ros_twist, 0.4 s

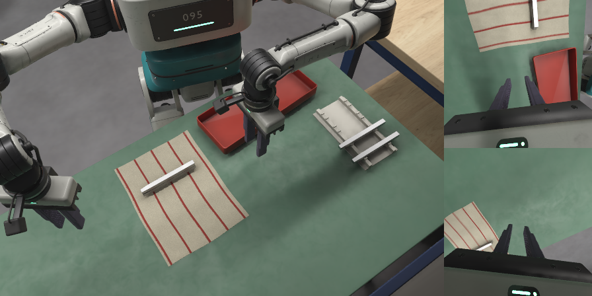R 542 -357 996, 0 0 -100, -31 -95 0, 32. L 433 77 943, 0 -1 -100, -95 -31 0, 38. Camera 922 -88 1763, -52 9 -85, 24 97 -5

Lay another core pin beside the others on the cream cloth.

right_twist: {linear: {x: 0.000, y: 0.000, z: 0.000}, angular: {x: 0.00, y: 0.00, z: 0.00}}
right_gripper: {position: 0.032}
left_twist: {linear: {x: 0.008, y: 0.282, z: -0.001}, angular: {x: 0.00, y: 0.00, z: 0.00}}
left_gripper: {position: 0.038}
